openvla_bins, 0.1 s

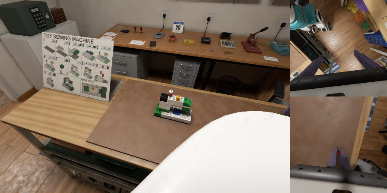R 653 80 626, 1 73 68, 30 -65 70, 15. L -454 170 -42, 0 73 68, -73 46 -50, 128. Base. Head -43 43. Camera 1371, 0 -73 -68

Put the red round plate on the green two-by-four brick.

125 123 123 128 128 128 10 128 128 128 128 128 128 255 128 128 128 128 128
